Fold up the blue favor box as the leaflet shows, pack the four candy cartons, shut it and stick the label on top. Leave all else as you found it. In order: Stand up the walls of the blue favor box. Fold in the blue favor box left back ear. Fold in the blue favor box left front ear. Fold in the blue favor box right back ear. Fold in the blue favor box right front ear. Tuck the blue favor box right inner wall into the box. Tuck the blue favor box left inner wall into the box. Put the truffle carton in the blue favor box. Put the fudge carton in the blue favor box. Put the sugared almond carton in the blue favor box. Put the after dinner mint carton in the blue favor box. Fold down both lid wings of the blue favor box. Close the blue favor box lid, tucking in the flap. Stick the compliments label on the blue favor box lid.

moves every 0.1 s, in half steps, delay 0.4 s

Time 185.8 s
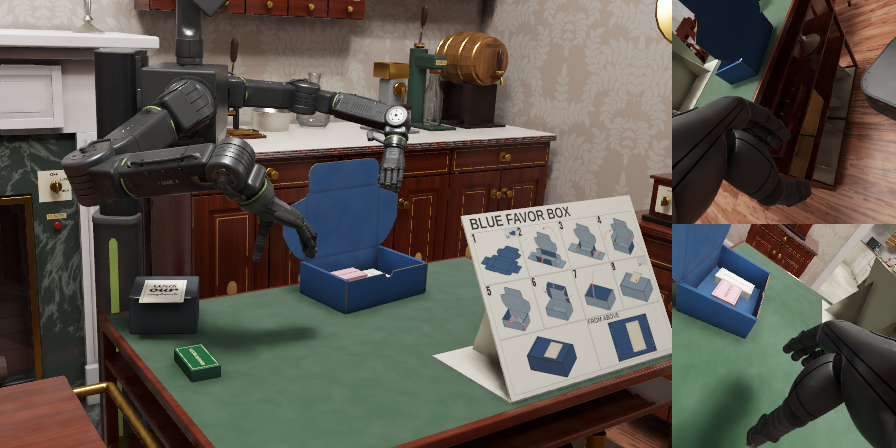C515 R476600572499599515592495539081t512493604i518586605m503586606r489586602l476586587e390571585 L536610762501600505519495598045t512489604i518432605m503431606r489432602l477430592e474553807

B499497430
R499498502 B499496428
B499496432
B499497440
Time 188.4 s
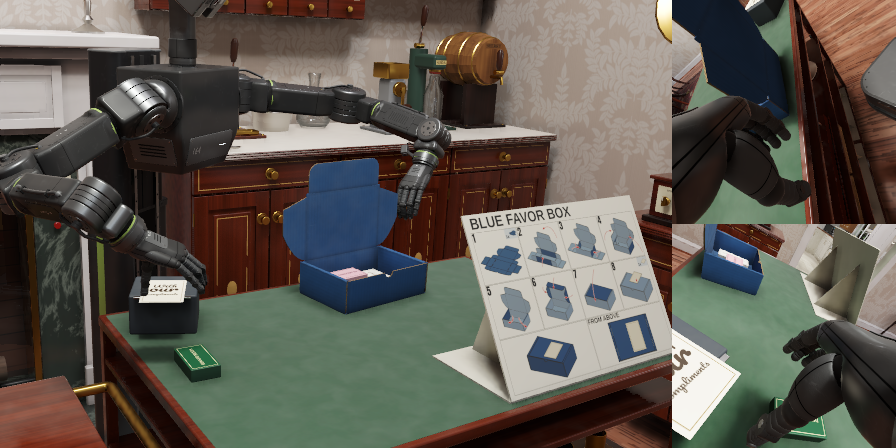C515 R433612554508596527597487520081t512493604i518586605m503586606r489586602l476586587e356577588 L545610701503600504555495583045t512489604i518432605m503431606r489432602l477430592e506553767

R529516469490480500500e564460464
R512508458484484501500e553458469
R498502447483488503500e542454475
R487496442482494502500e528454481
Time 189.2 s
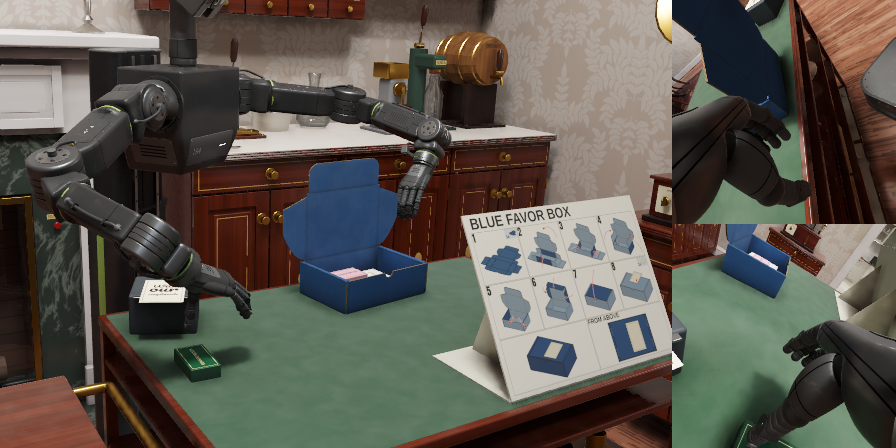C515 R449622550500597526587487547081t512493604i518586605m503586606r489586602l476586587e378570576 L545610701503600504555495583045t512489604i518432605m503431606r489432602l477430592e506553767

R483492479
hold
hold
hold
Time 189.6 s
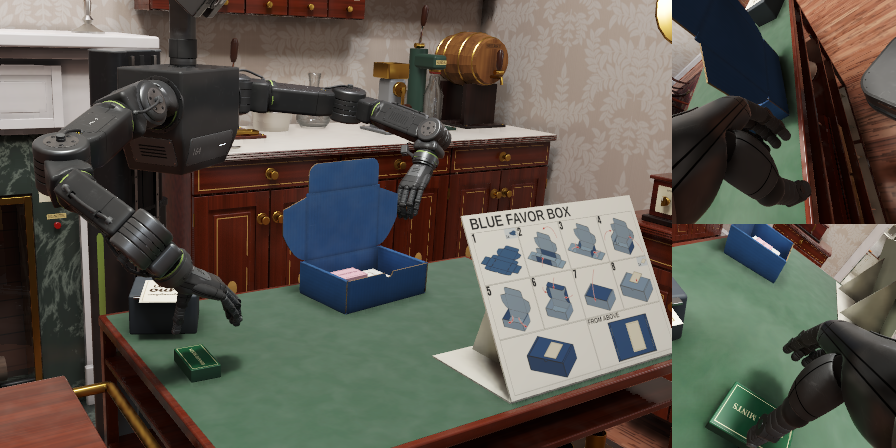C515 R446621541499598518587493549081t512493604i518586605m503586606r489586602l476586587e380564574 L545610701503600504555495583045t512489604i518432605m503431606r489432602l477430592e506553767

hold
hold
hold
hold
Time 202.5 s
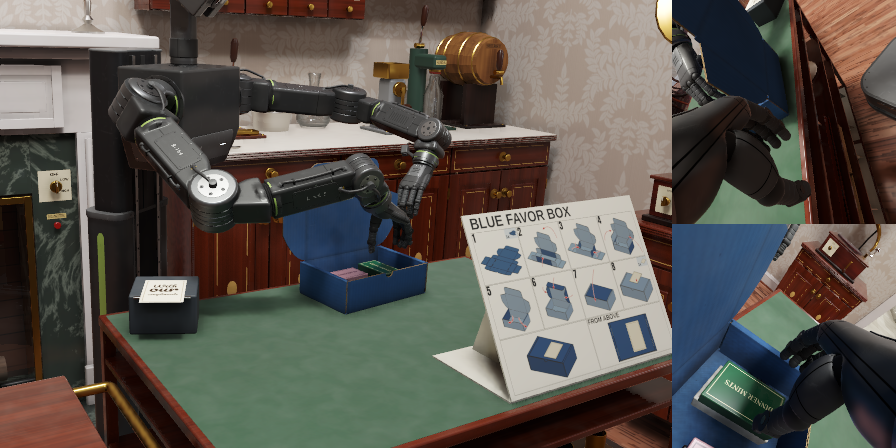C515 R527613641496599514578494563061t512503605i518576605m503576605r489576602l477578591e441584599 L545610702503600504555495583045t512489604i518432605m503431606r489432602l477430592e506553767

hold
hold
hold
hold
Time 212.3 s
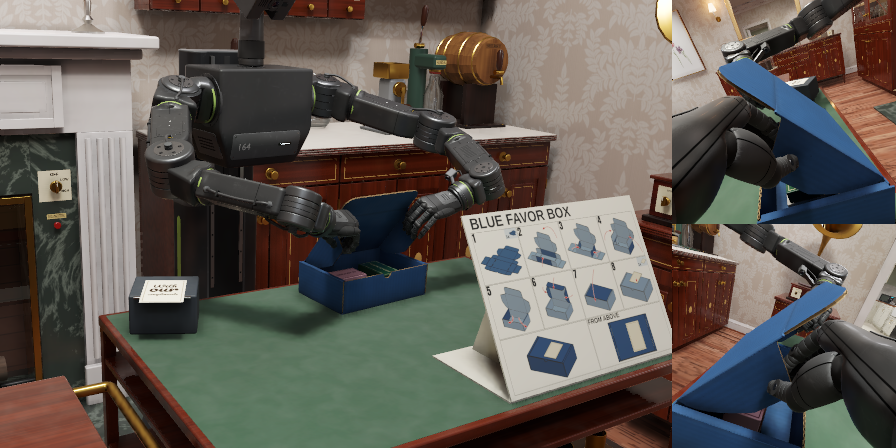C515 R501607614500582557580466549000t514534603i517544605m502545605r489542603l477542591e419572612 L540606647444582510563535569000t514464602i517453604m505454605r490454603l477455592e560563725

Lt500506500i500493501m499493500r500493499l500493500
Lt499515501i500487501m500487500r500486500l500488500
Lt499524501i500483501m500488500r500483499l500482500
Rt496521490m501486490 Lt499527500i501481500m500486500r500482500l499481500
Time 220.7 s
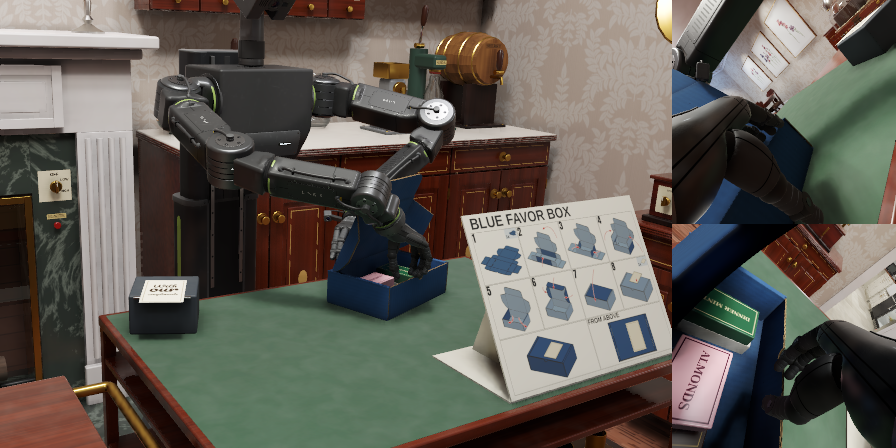C515 R536621613504600503585496553026t512520604i518559606m503558604r490559602l477560592e446568621 L503626643488585448520553582081t513511603i518411604m503411605r489411602l477413586e561558724

R503502495i500501500m501502508
Rm501503509
Rm500506508
Rm500508508
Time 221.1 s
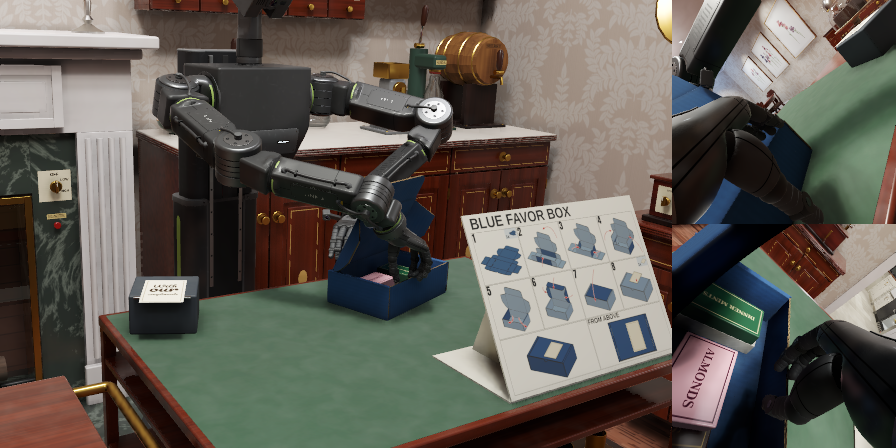C515 R535622614502600505584496555025t512520604i518559606m503557598r490559602l477560592e451568625 L502625644488585448520553582081t513511603i518411604m503411605r490410602l477413586e560558724

R494508501m499510507
R496508499m499513507
R497506501m499514506
Rm499515506
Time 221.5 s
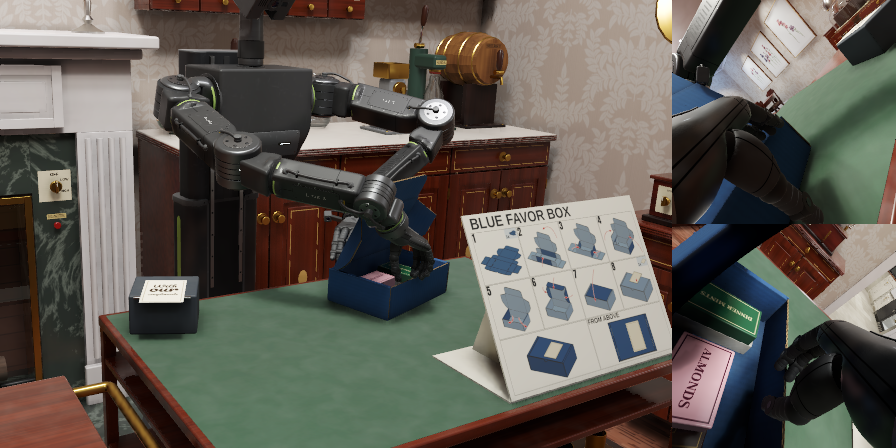C515 R536621613502600505584495554025t512519604i518560606m504553602r490560602l477561592e450569623 L503626643488585448520553582081t513511603i518411604m503411605r490410602l477413586e560558724

R498506503m499515505
R498504503m499516505
R498502503m499517504
R498502503m499517504
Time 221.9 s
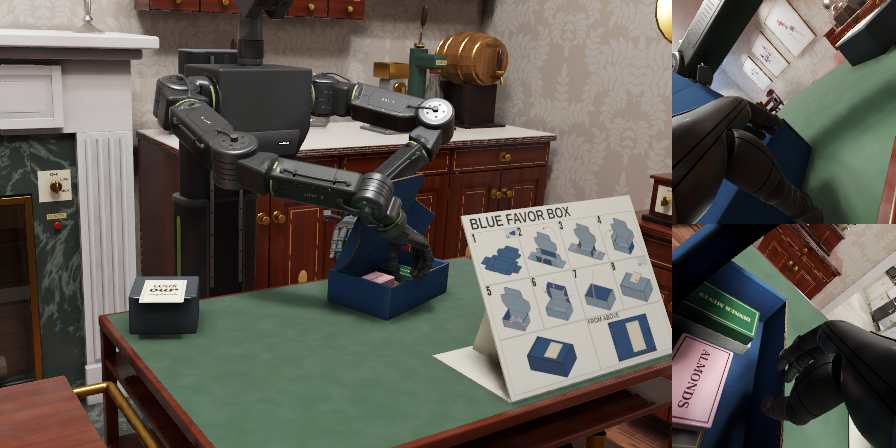C515 R536621613503600505584495554025t512519604i518560606m504554605r490560602l477561592e448569623 L503626644488585448520553582081t513511603i518411604m503411605r490410602l477413586e560558724

R498502503m499517503
R498500503t500499500r500501500l500501500 L499498502t500498501i500502501m500501500r500502500
R492494497i500501499m499513501l500502500 L491482513t500493501i500507501m500507500r500508500l500504503
R487482491i500501500m499510501e496484492 L483460527t500488501i500512501m500511500r500513500l500508504
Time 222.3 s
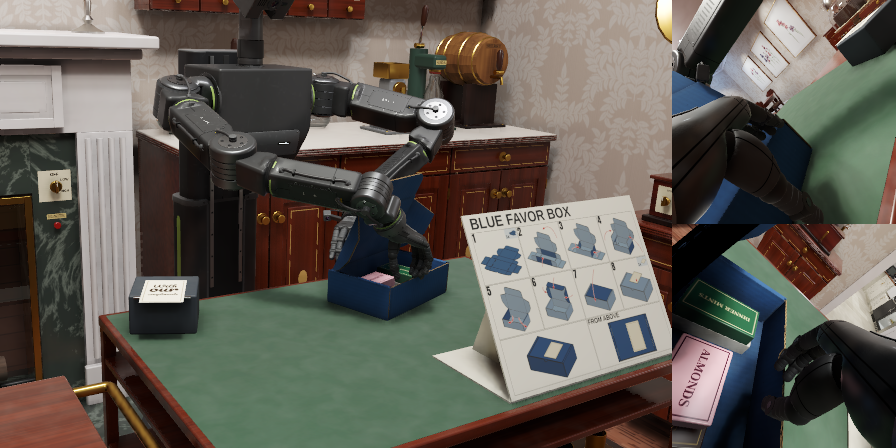C515 R536620613503600505584495554026t512519604i518560606m504557606r490560602l477561592e448568622 L502626643488585448520553582081t513511603i518411604m503411605r490410602l477413586e560558724

R475470473m500495498 L492438553497502501500t500488501i500512500m500511500r500513500
R463462455m501489497 L508422576497504501500i500510500m500512500r500512500l500506503
R455462439501502498500m501489497 L535420597494506501500i500511500m500512500r500512500l500508502
R453464428502506494500 L557422608493508503500t500498499i500511500m500512500r500512500l500512502e523470684
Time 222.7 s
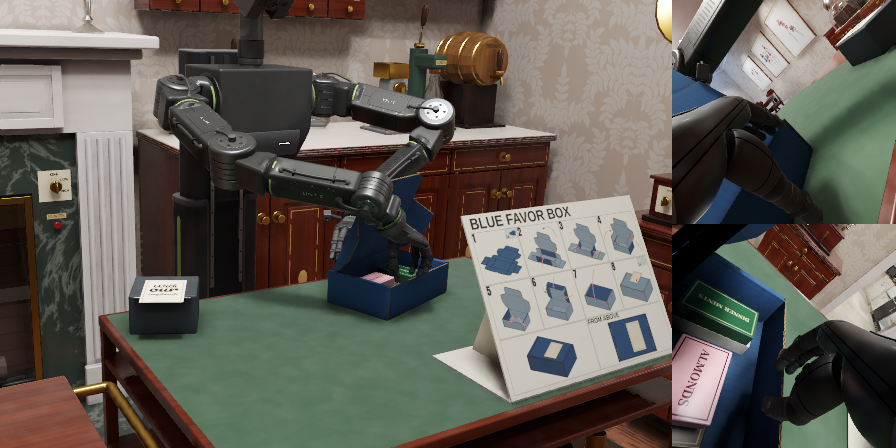C515 R535620613503600505584495554034t512519604i518560605m503571609r490560602l477562592e447568622 L502625644488585448520553582081t513509604i518414605m503413605r490413602l477413586e561557724

R454466422502512490500m500497499 L574428610493510503500t500498498i500510500m500511500r500505500l500514501e507484721
R458466417504520483500 L587430606493510503500t500493499i500505500m500505500r500505500l500505500
R460466424506520485500m500499500 L588438590497510501500t500491500i500503500m500504500r500503500l500504500
R461466437505518486500 L583448570502510501500t500489500l500503500
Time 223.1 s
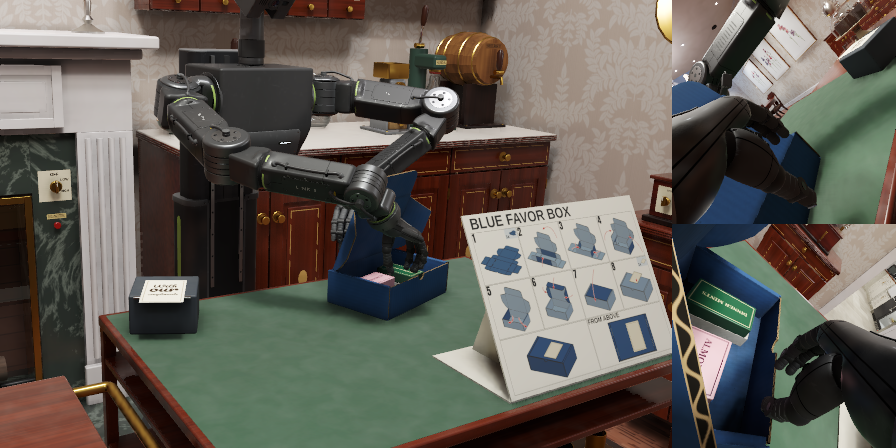C515 R531615607502600505584495554031t512518604i518561606m503564606r490561602l477563592e444565619 L503615654487584447521554581054t513496606i518429606m504428606r490430602l477423591e564550734

R463468448504512491500 L577458554506510499500t500495499i500504499m500503499l500503500
R460464455502510494500 L588462549509510497500t500499500i500501500m500501500
R454452458502506497500 L607458552511510495500t500498500i500501500
R448440473509504501500e465474483 L623448551514512497500t500488498i500505499m500503499
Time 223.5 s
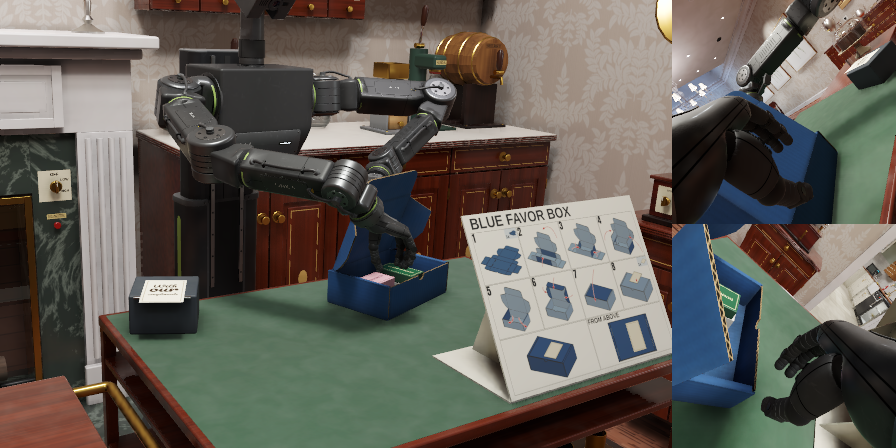C515 R525610594510599506588489546030t512518604i518561606m503561605r490561602l477563592e437564615 L516603670483582445524558578040t513490605i518438606m504438606r490437602l477434592e564548768

R447434495521502508500e473466486 L631440542519512501500t500498500i500499500m500499500
R455438520534502511500 L622444510526506511500t499500500m500499500
R467448540540502516500e493484495 L602458466539494525500t500504501e536496435
R478458553545504516500e496484495 L574474422548484536500
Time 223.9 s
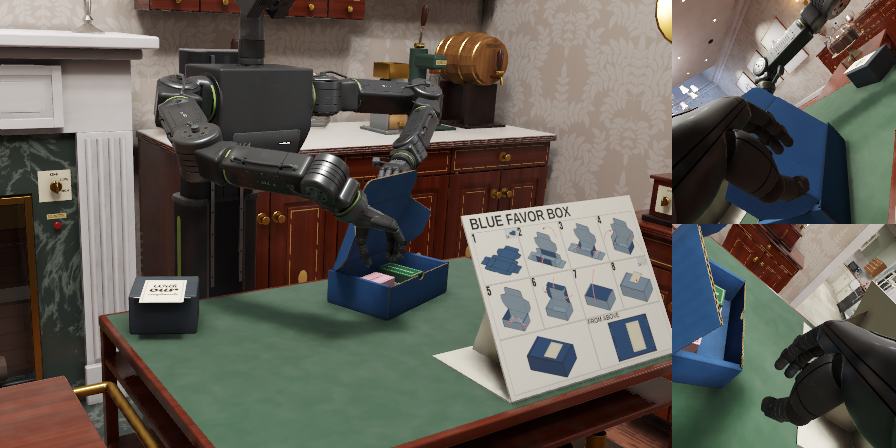C515 R519604586514599507590484541030t512518604i518561606m503561605r490561602l477563592e432563613 L530597678482584449529554579033t513485605i517440605m504440605r490439602l477437592e557550787

R485466560546502518500e498484499 L546488391554476542500
R486470559543502518500e498482499 L526496382551474543500
R488474552537502516500e501482498 L514500388544474538500
R489480541528502512500 L507500412534478528500
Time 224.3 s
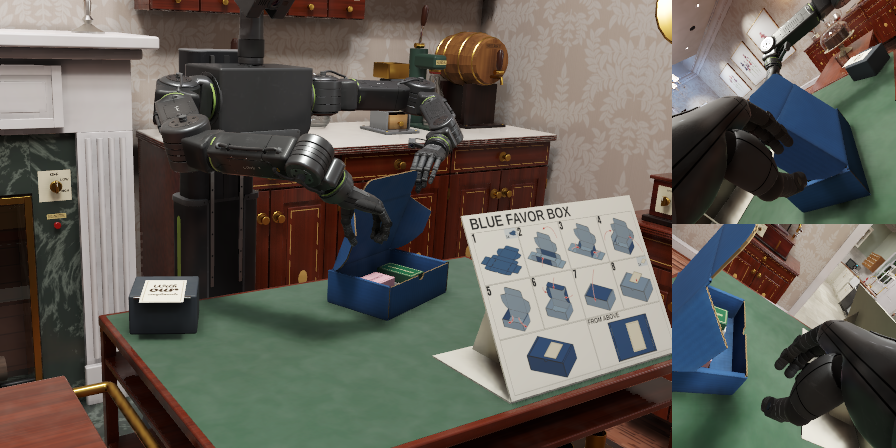C515 R512595588510597521591483537030t512518604i518561606m503561605r490561602l477563592e427559611 L549589681476589461530545584029t513481604i518440605m504440605r490439602l477437592e556548789

L502500445522486518500
hold
hold
hold
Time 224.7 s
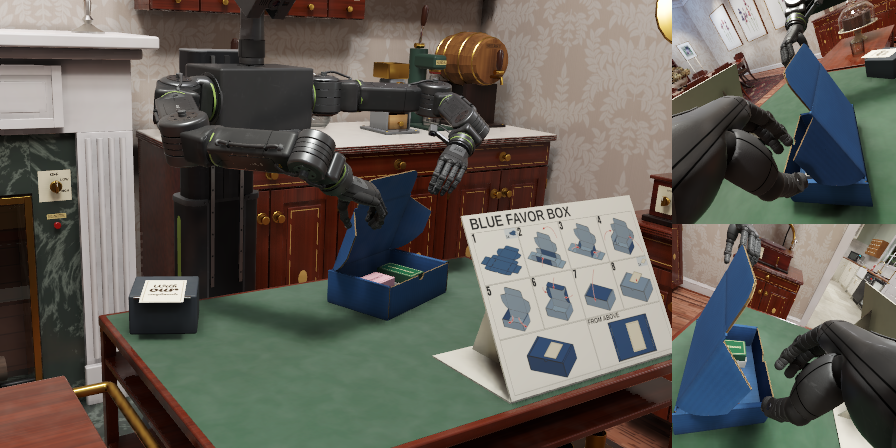C515 R510590597502591542593483532030t512518604i518561606m503561605r490561602l477563592e426556610 L555588665458589482512525596030t513482605i518439605m504439605r490439602l477437592e564547768

hold
hold
hold
hold
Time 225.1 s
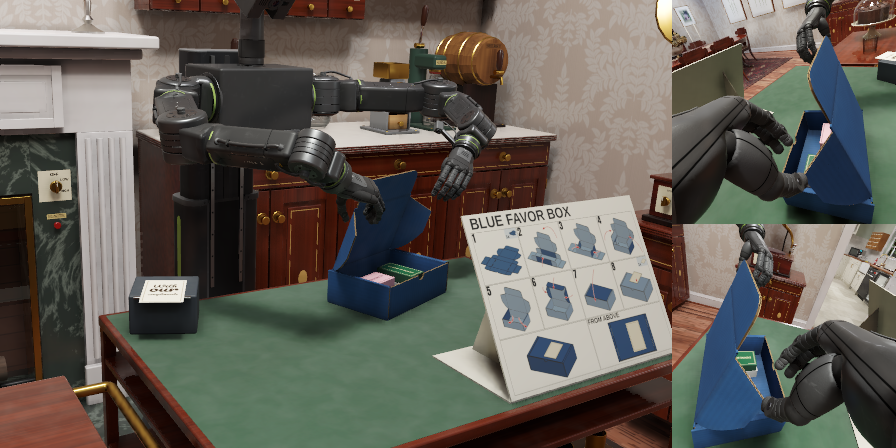C515 R509588600500588548594484530030t512518604i518561606m503561605r490561602l477563592e426555610 L555588659452587488504516599030t513482605i518439605m504439605r490439602l477437592e566546760

L498498499
hold
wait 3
R491508513499502497500 L483508503497500498500
R485518526496504495500 L469518506495500494500
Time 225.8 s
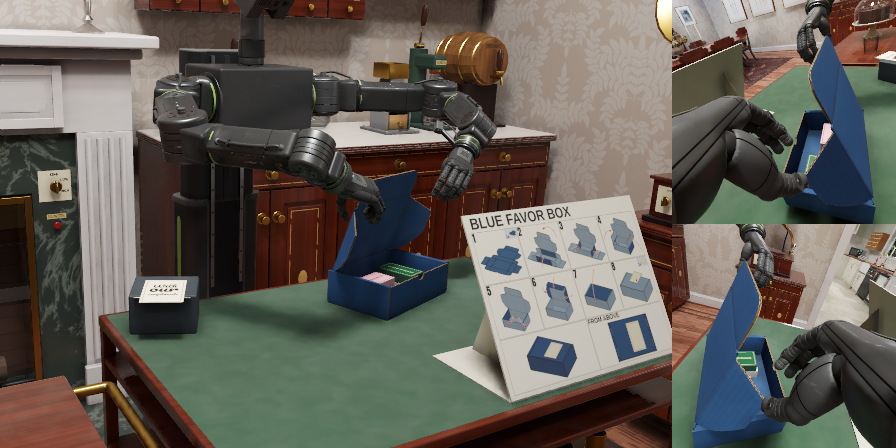C515 R509588600500587549594484530030t512518604i518561606m503561605r490561602l477563592e426555610 L555588658452587488504516599030t513482605i518439605m504439605r490439602l477437592e566546759

R484532533 L463532504
R487540532 L464540499
R494544530 L469544496
R499542526 L475542495
R499528519 L482530497
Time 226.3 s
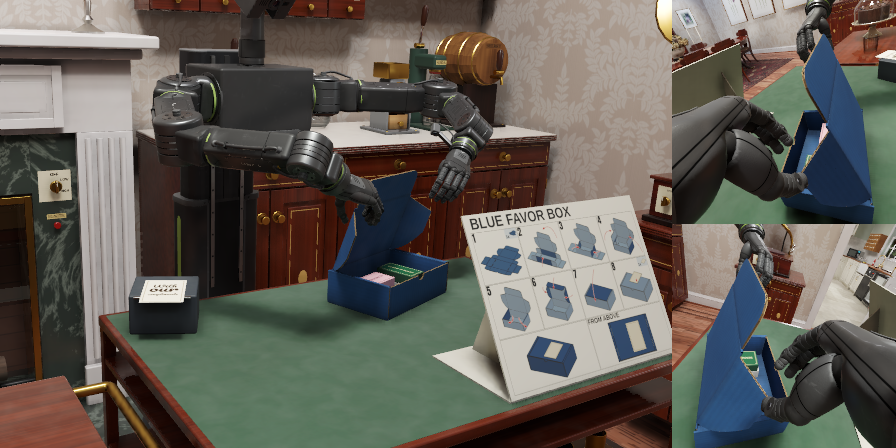C515 R508590602501588548594483529030t512518604i518561606m503561605r490561602l477563592e423556609 L553590659454588486504518598030t513482605i518439605m504439605r490439602l477437592e566546760

hold
R497504505
hold
hold
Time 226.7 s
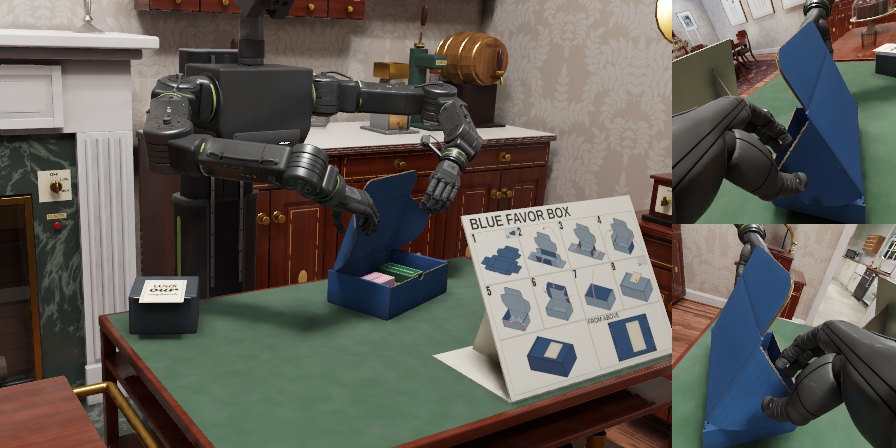C515 R508597607502588547594482529030t512518604i518561606m503561605r490561602l477563592e419560609 L548597658455588486505518598030t513482605i518439605m504439605r490439602l477437592e566548760

hold
Rt500502500i500496499m500497500r500497500l500497500 L497498501t500497500i500503500m500503500r500502500l500503500
R496498502499498497500t500504500i500494499m500495500r500495500l500495500 L496498502498498499500t500494500i500505500m500505500r500505500l500505500
Ri500494500m500495500r500495500l500495500 Li500505500l500505500
R496498502499496497500t500504500m500495500r500495500l500495500 L496498502498500499500t500495500i500505500m500505500r500505500l500505500
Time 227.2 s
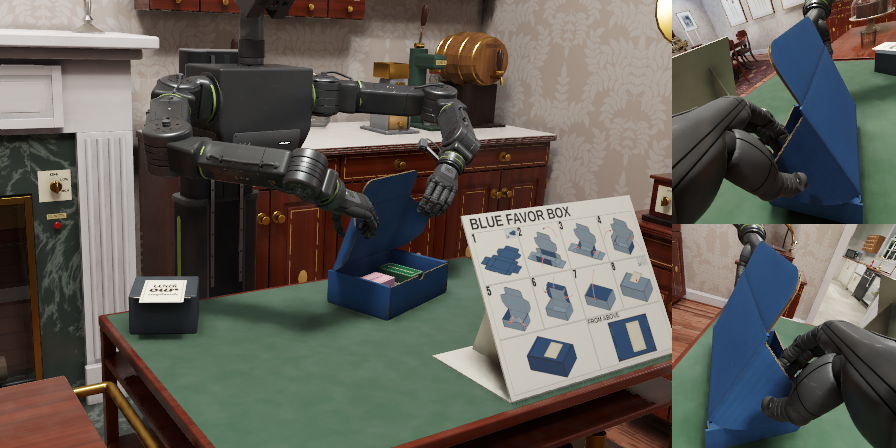C515 R508598607502588547594482529030t512518604i518561606m503561605r490561602l477563592e418561609 L548598658455588486505518598030t513482605i518439605m504439605r490439602l477437592e566549759

R498498503499496497500t500503500i500496500m500495500r500495500l500495500 L497496501498502499500t500496500i500505500m500505500r500505500l500505500
R499498502499496497500t500503500i500495500m500495500r500495500l500495500 L496498499498504499500t500496500i500505500m500505500r500505500l500505500
R499500502499494497500t500503500i500495500m500495500r500495500l500495500 L496500499497506498500t500496500i500506500m500505500r500505500l500505500
R498502503499494494500t500504500i500495500m500495500r500495500l500495500 L496502499497506498500t500495500i500506500m500505500r500505500l500505500
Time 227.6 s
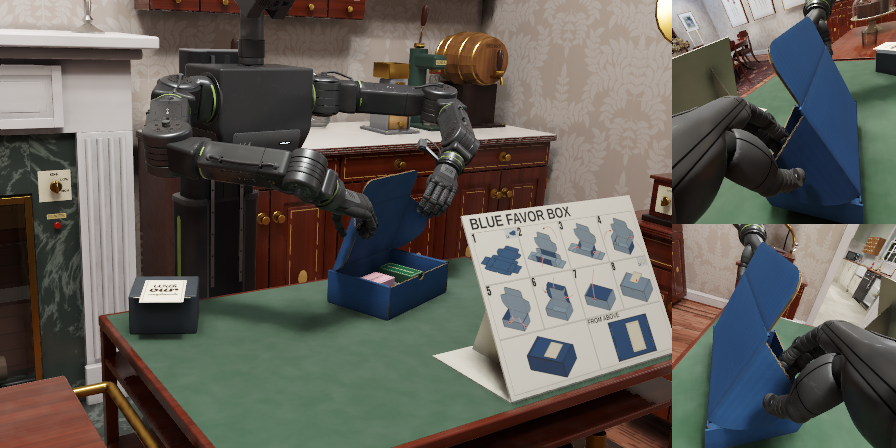C515 R508598607503588547594481529021t512522604i518555605m503556605r490556602l477558592e418561609 L547598658455588485504519598020t513477605i517444605m504444605r490443602l477442592e566549760

R498502503499492494500t500504500i500494500m500495500r500494500l500495500 L497502501496508499500t500495500i500506500m500505500r500505500l500505500
R498504506499492494500t500504500i500494500m500495500r500494500l500495500 L496502499494510498500t499495500i500506500m500505500r500505500l500505500
R496502509500488493500t500504500i500494500m500495500r500495500l500495500 L494502498492516497500t499498500m500505500r500505500l500505500
R494502515500486490500t500504500i500498499m500496500l500496500 L492504497491524496500t500494498i500505498m500501499r500507500l500506500
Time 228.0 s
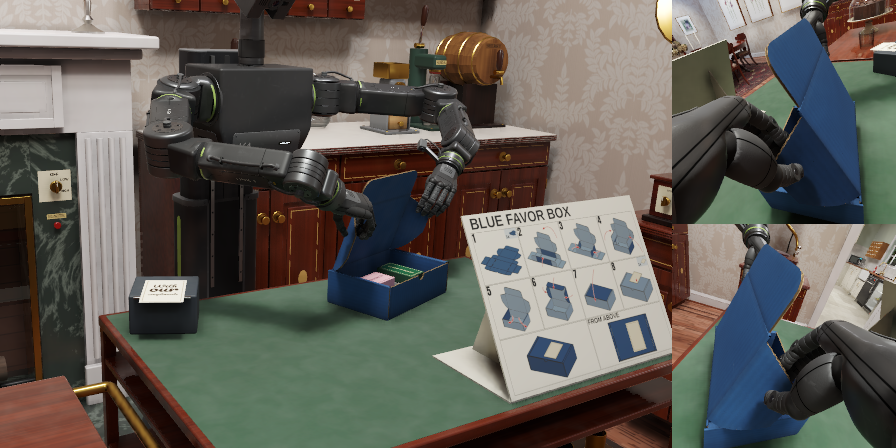C515 R508598607503588547593480532012t512525604i518550606m503550605r490550602l477552592e419562609 L547598658455588485506520598009t513472605i518451606m504450605r490449602l477448592e566549760

R489502526499482484500t501510497i499493497m500498499r500495500l500494500 L488504496486534495500t501482493i499512495m500503498l500505500e501520474
R482504536498478482500t502521491i498487494m500496497 L482506497483542496500t503472486i499517491m500505496e501522467
R476502544498478482500t504528485i498483491m501495495 L475504497482548495500t503472485i498519491
R470500550498480482500t504525487i499483492m501494496r501495497e467512499 L471502499479554495500i499520491m501506497r500502500l500501500
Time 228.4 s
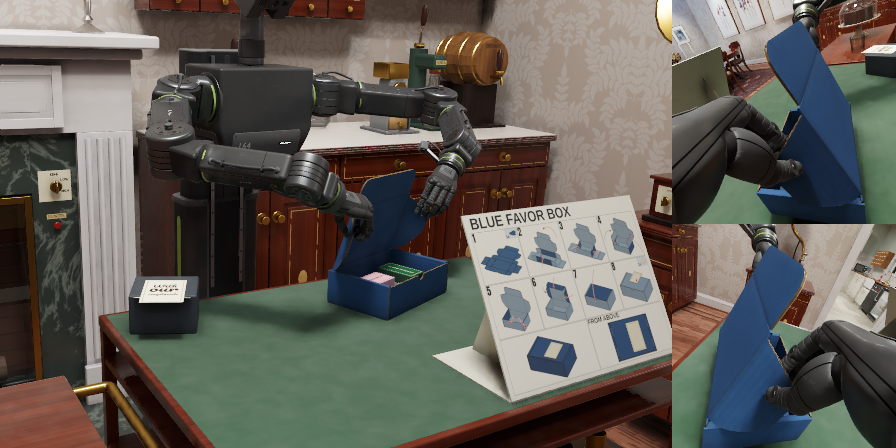C515 R508598608503588547590477537004t513528605i518546607m503544605r490543603l477546592e420563610 L547598658455588485513523597003t513470605i518453607m504456605r490455602l477454592e566551759

R467500558498482482500t504525487i499482492m501492496r501493496l500499500e460512499 L466502500479558495500t503475487i501520491m501507497r501505498
R463500560498484482500e451512500 L462502503479558495500r501506497
R465502558497486483500e456514501 L461504504481554496500r501507496
R469502552497488486500i499484492m499493496e462514503 L465504505484546499500
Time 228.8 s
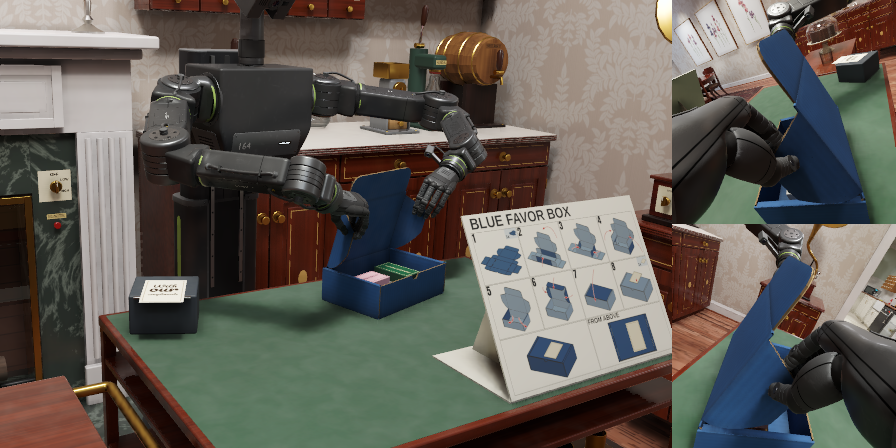C515 R505599613506589546583470546000t512533603i517544605m504543604r489541604l477541592e417565610 L545599657455588488534530589000t514464603i516454606m503456604r490459603l477458592e566554755

R477504537500492490500e474510502 L473506503488534499500
R486506524t504527486i499486493r503492496 L484506501493522500500
L490506500
R499504509m501494497 Lt501474486i499518491m500507495
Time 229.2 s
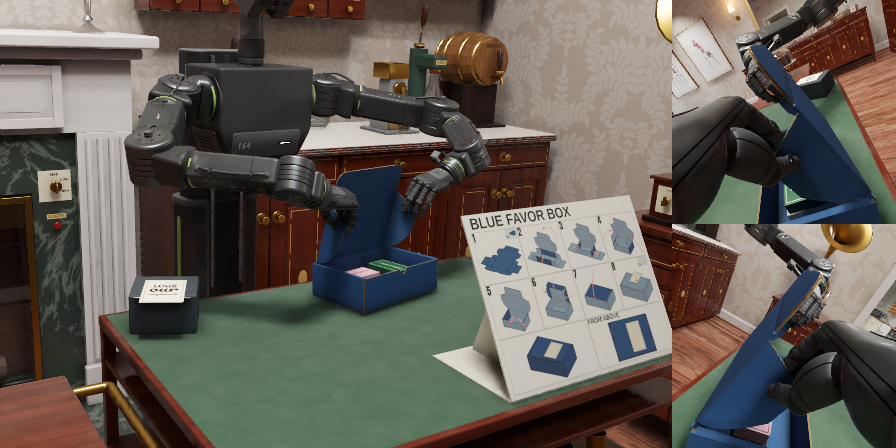C515 R500598622511589545576464554000t513532603i518542605m505542604r488541603l476540592e410566610 L539599657454588492559537572000t514465604i517455606m504456605r489459603l477459592e565557749

hold
hold
Lt500475487
hold
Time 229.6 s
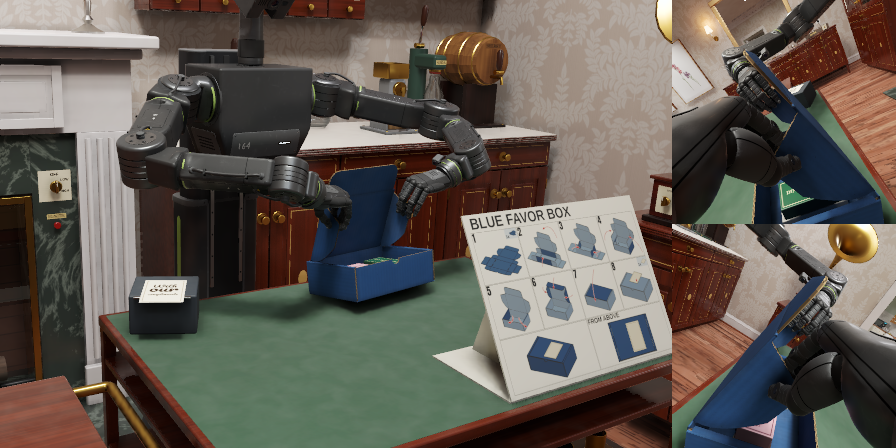C515 R498599625512588545573461556000t512532603i517542605m503542604r489541604l476540592e406567610 L537599658453588495568539562000t515465604i517455606m504456605r488459603l477459592e565558745

hold
R506506499502498501500 L501506496502500501500
R511508495503498502500 L504508491503500502500
R514512490505498503500t504526487r502490495 L507512486504500505500
R515514489505498503500 L507514483504500505500t499475487i499517492r503507496
R516514487505498503500 L507514483504500505500
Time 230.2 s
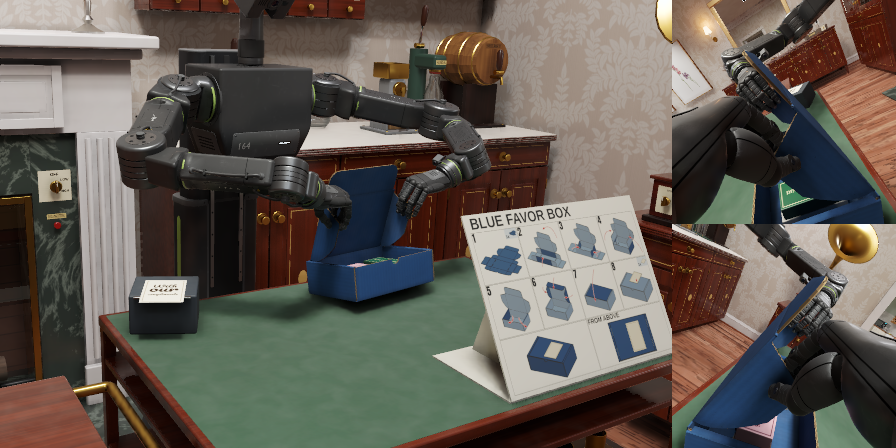C515 R498599625512588545573461556000t512532603i517542605m503542605r489542604l476540592e406567610 L537599658453588495568539562000t514466604i517455605m503456604r488459603l477459592e565559744

R516514487505498503500 L507514483505500503500
R516514487505498503500 L509514484505500503500
R515514489r503490494 L506514485505502503500
R512510494 L502510490
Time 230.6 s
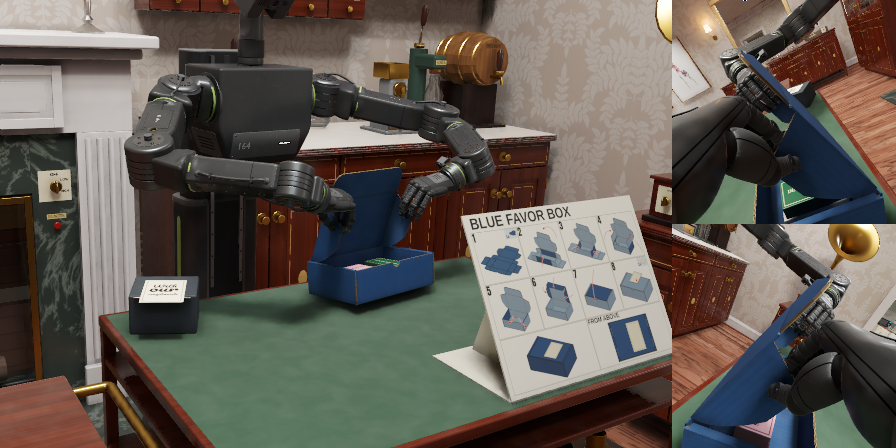C515 R500600623509587548573461557000t512532603i517542605m503542605r488541604l476540592e410568610 L539600656451587498567539562000t514466604i518456605m503456604r489459603l477459592e564559741

R507508497502500501500 L499508494t498475487m501508496r502509495
Rm501493496r502496498
hold
hold
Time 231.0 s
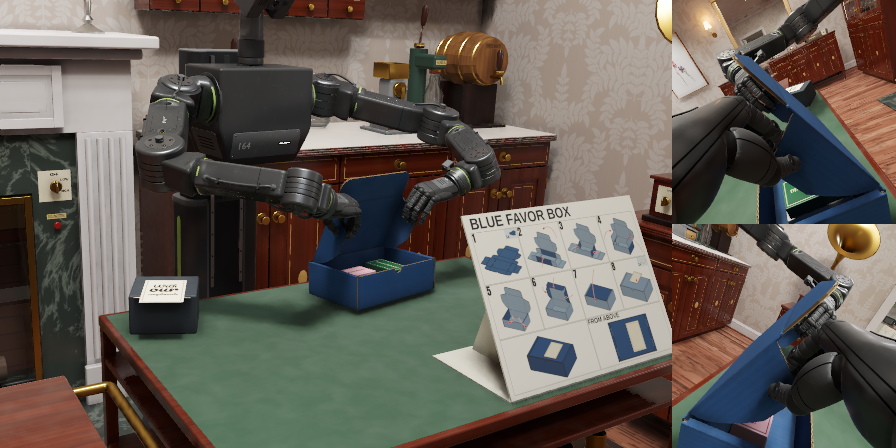C515 R502601621506586551573461557000t513532603i517542605m503542605r489539603l476540592e415569611 L540602653449586501567539563000t514466604i518456605m503456604r490458603l477459592e563561736

hold
R506508495 L502508490500496500500
R514512487502502501500 L511512481502496501500
R517516483504502505500 L513518478503496502500
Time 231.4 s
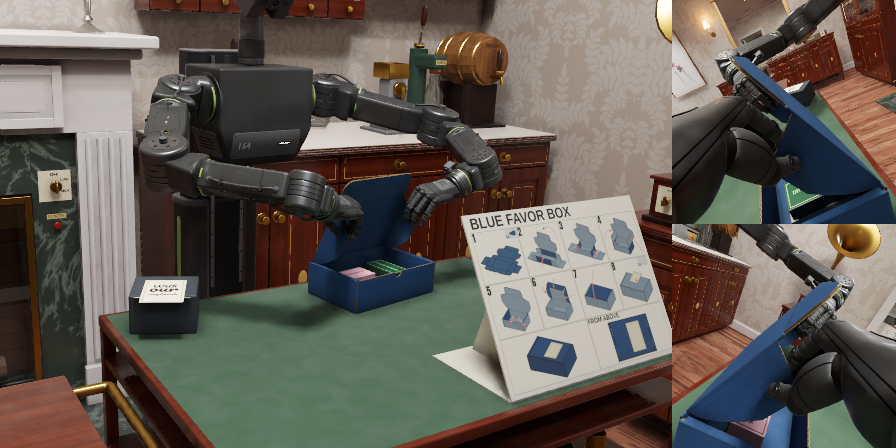C515 R502602620505586551573462557000t513532603i517542605m503542605r489540603l476540592e417569611 L541602653449586502567539563000t514466604i518456605m504456605r491458603l477459592e563561735

R516518484505502506500 L512520479507496505500
R514520487506502509500t502525488i499486494 L509520484508496506500
R511520491506504509500 L507520486509496504500
R510520490508506510500e530500509 L508522488508494506500t497476488i498515493m500508495r500510494
R507522490509508508500i497487494r502492496e524500507 L508524488508490506500
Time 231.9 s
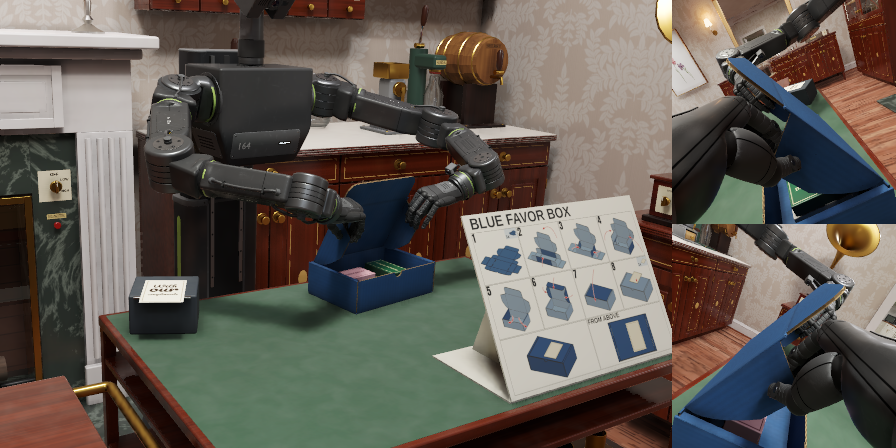C515 R504603619505585552573462557000t513532603i517542605m503542605r489541604l476540592e420569612 L542603651448585503566538564000t514466604i518456605m504456605r491457603l477459592e562562732

R504522488509512508500 L508526491510486507500
R502524490509516508500 L509526494510484507500r503512493
R501522488508522510500i496489495 L509524497513480506500
R498522489509524511500 L510524500513478506500
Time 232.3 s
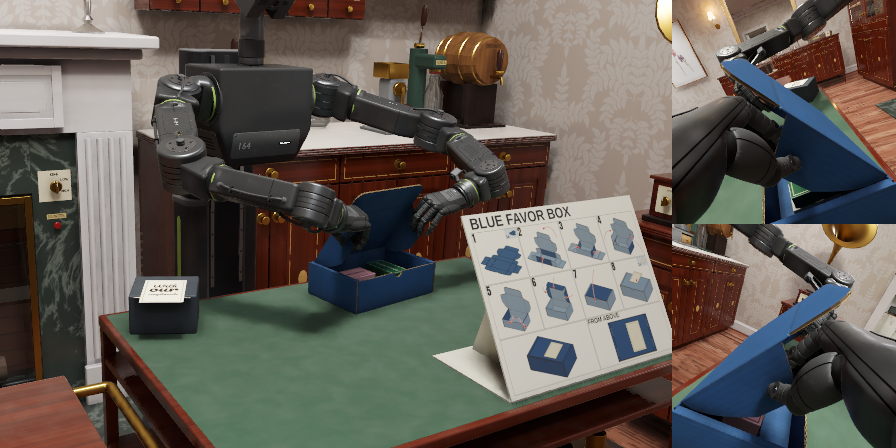C515 R506606617500583555576464554000t513532603i519542605m503542605r489542604l476540592e425570613 L544606649445583507564537567000t514466604i518456605m504456605r490457603l477459592e560564727

R498516492506520509500i498487494m501493495 L506518502511480505500
Rt501525488i501484492 Li498517492m500510494r504509495
hold
R498504499 Lt496477489m501511493r503507496
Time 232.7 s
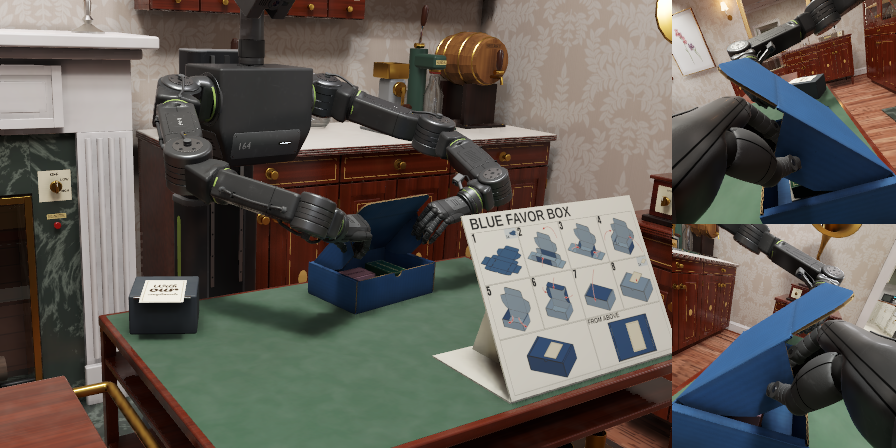C515 R506609615499580559581466547000t514532603i519542605m503542605r489542604l476540592e427570613 L546609647441580508558535574000t515466604i518455605m504456605r488460602l477459592e559566726

Rt500524489i499487494m500491495r502490495
hold
R499498502500500500500 Lm504512492
hold
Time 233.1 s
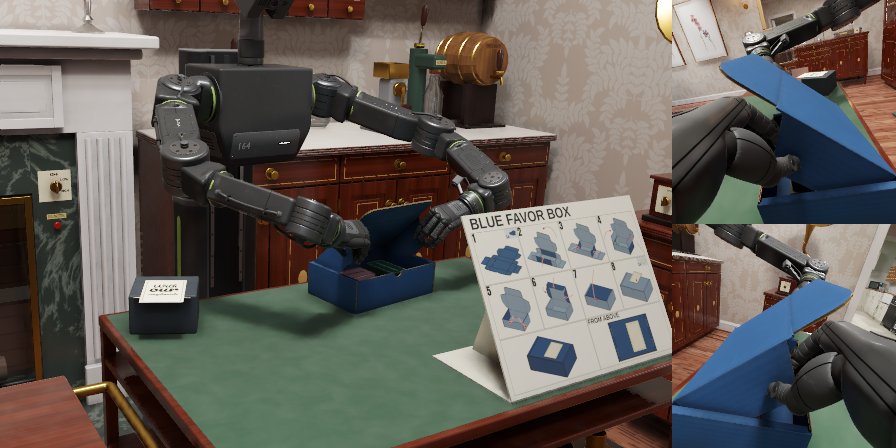C515 R506611614500579561586468540000t514532603i517542605m504543605r489543604l476540592e426571613 L546611647439578508551532580000t514465603i517455605m501455605r488461601l477459592e560566727

Ri497488495
R499500502 Lt495477488
R499498502500500500500i498486494
Ri501483493
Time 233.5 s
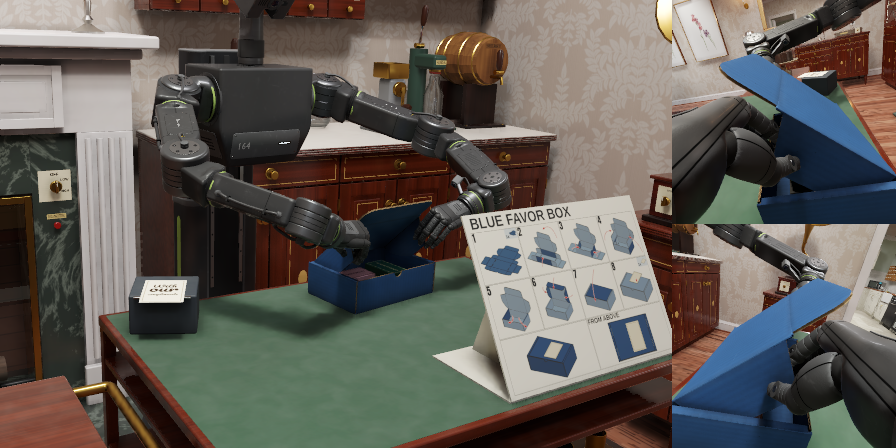C515 R506611614500579562586469540000t514532603i519543605m502543605r488543604l476540592e426571613 L546611647438578508551532580000t514465604i517455605m501455605r488461602l477459592e560566727

hold
R499500502t500524489i497487494m502492495 Lt495478489m504513491r504508495
hold
hold
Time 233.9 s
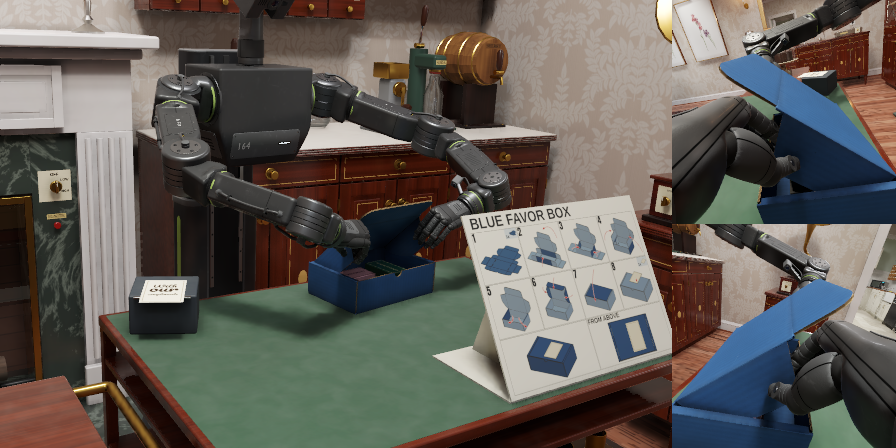C515 R506611614499579562586469541000t513533603i516543605m502543605r488543604l476540592e426571613 L546611647439578508551532580000t513465604i517455605m501455605r488461602l477459592e560566727

Rt499514494i496493497m501496497r501495497
Rt499501500i498499500m500499500r500499500 Lt493478489r501507495
Rt500499500i500501500m500501500r500501500l500501500
Rt500498500i500501500m499501500r500501500l500502500
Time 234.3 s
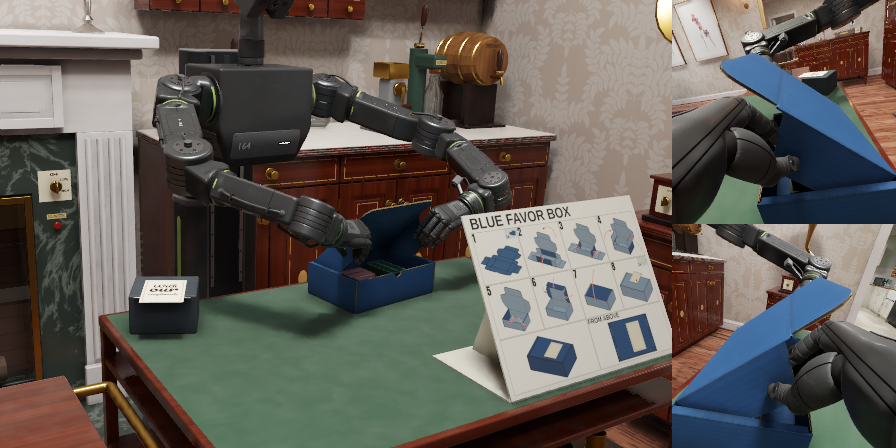C515 R506611614497579562586470542000t513532604i521542605m503542605r489542604l476540592e427570614 L546611647439579508551532580000t514465603i517455605m502455605r490460602l477459592e560566727

Rt500498499i500501499m499502499r501502499l500503500 Lt494478489m502514491r503508496
Rt500497500i500502500m499502500r501503500l500503500
Rt499492500i501511500m500510499r501511499l500512500 Lr502507496
Rt499489501i500514500m501517501r500519499l500516500 Lm500512492r499501498
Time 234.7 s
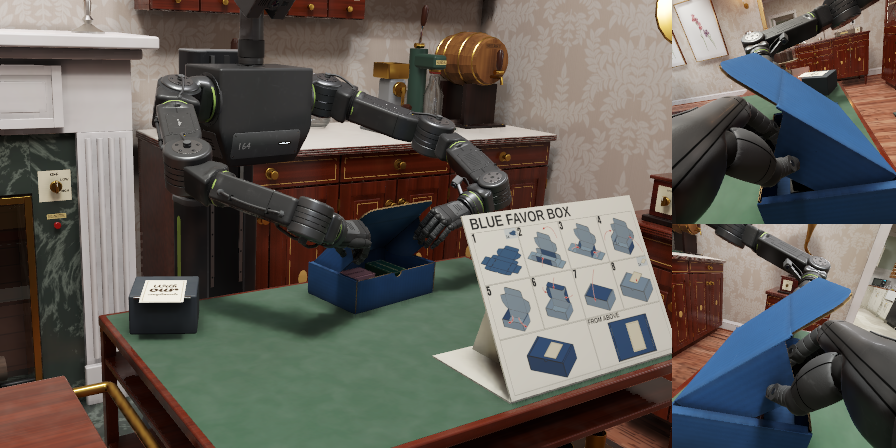C515 R506611614498579562586470541002t513530604i521545606m503544605r488544605l477541592e427571614 L546611647439579508551532580000t513465604i517455605m502455605r489461601l477459592e560566727

Rt500493501i498511500m501512500r501510498l500513500 L499500502
Rt500497501i497505500r501505498
Rm501500500l500504500 Lm502513492
hold
